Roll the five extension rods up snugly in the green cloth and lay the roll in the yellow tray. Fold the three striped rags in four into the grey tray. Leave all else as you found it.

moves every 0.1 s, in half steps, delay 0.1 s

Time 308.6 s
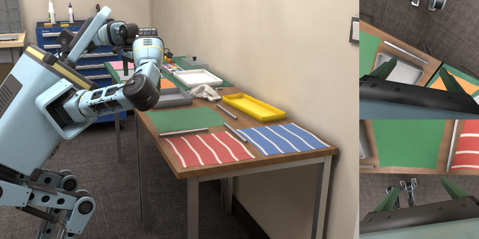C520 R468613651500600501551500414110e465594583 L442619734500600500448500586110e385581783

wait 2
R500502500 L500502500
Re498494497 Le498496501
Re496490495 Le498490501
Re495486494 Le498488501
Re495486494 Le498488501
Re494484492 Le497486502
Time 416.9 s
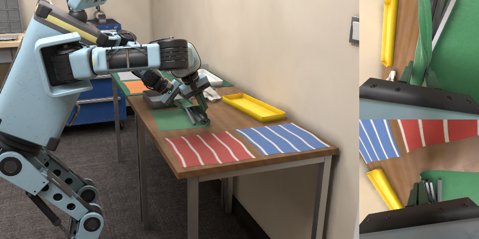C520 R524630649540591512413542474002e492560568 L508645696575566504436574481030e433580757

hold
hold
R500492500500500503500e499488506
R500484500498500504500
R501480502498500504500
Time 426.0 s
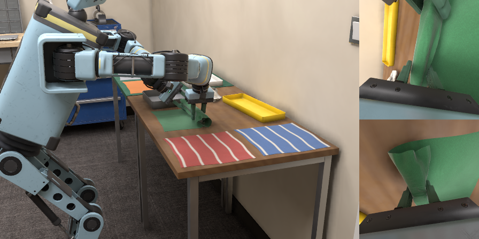C520 R517647667493598516404498471032e492574589 L508643697575566505436574482038e433579758

L486490518
L482490516498500501528
L477490510499500506500
L477488506499500508529
L478486502495500517500
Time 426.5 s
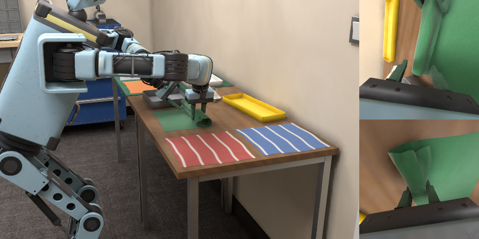C520 R517647667493598516404498471032e492574589 L503640700573568504433572481073e429576762

L484484502493500523505
L489482506491500530500
L493480511492500535500
L493478513490500536500
L491482512489500534500
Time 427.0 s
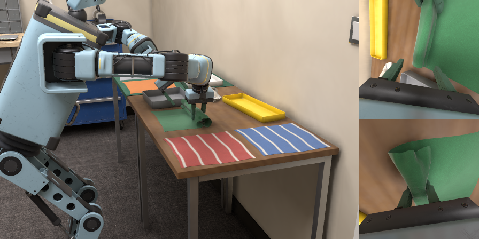C520 R517647667493598516404498471032e492574589 L500635702552586498417550476078e428566763

L495488509492500522500e498478501
Re501494502 Le502486499
hold
hold
R500502500
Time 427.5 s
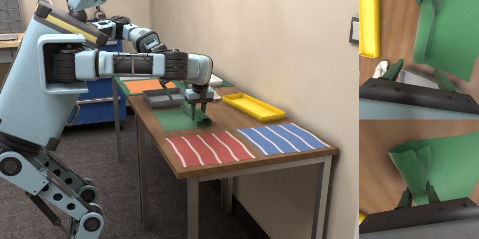C520 R517647667493598516404498471032e493574589 L499634704543590495412541474078e428563763

hold
R500502500500500500510
R500502500500500500503
hold
R500502500
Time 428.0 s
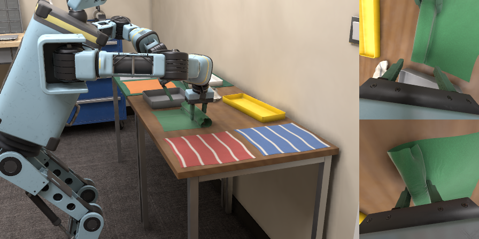C520 R517647667493598516404498471035e493574589 L499634703543590495412541474078e428563763

R500504500500502500494
hold
R500502500499500498494
hold
R500502500500500500494
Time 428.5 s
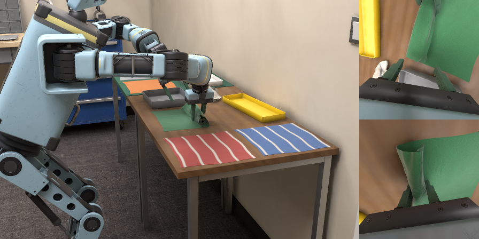C520 R517648667494598516404499471032e493574589 L499634703543590495412541474078e428563763

hold
hold
hold
hold
hold
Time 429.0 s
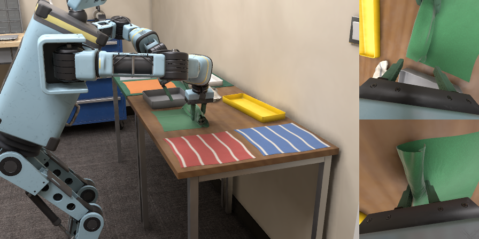C520 R517648667494598516404499471032e493574589 L499634703543590495412541474078e428563763

R500502500500500497500 L500500500501500504500
R500502500501500492500 L498500501499500508500
R500500500503500485500 L500498503496500511500
R500498500505500481500 L501498504495500514500
R503498500507500477500 L502496503495500517500
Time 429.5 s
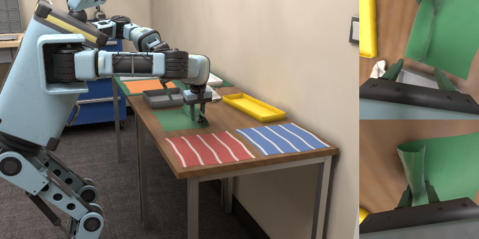C520 R516647667503598519405508471032e493572586 L499634704536593493409533474078e428563763

R503496500507500474500 L501496502495500519500
R500494500507500474500 L501498502495500519500
R500492500507500474500 L501500502495500519500
R503492500507500474500 L501500502495500519500
R501492502507500474500 L501500502495500519500
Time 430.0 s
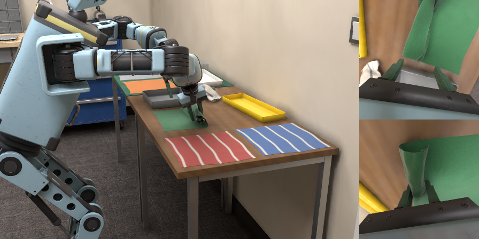C520 R517646667526593525410533473031e493568582 L499633705519597488405515472078e431563760

R500492500507500474500 L501500502495498519500
R500494500507500474500 L502502499494498518500
R501494502509500475500 L503502498494500518500
R500494500509500475500e499504493 L503502498495500519500
R502494499509500473500 L503502498495500519500
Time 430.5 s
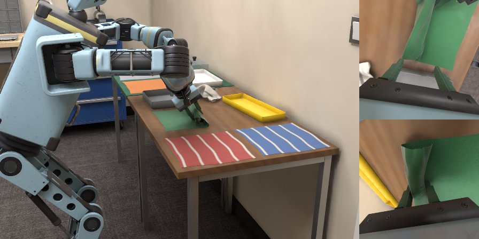C520 R517645667547582532420555476031e493568579 L500633704502598483404497471078e435565756

R500492500509500473500 L502504496495500519500
R500494500509500475500 L503504495495500519500
R501494502507500479500 L505502496497500515500
R500496500505500483500 L502502496496500511500
R498496501505500486500 L502502496496500508500
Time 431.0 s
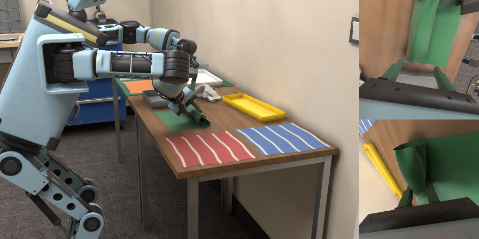C520 R517643667563569537433572480031e493573578 L501634703487597478406481472078e440568750

hold
hold
hold
hold
hold
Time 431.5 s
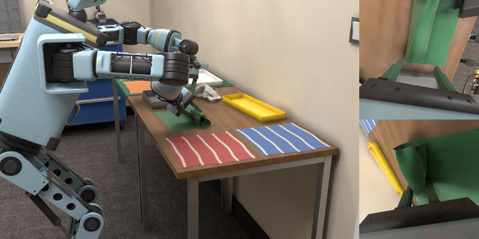C520 R517643667565566537436574481031e493574578 L501634703485596477406479472078e441568749

hold
hold
hold
L504500489502500499500
L507500477502500496500
L513502465503500495500
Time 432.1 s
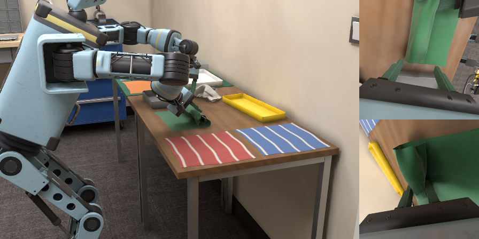C520 R517643667565566537436574481031e493574578 L502634701486597478406480472078e442568748

L516504459502500493500
L515506458503500490500
L513512462503500490500
L514524469503500490500
L510540477503500490500
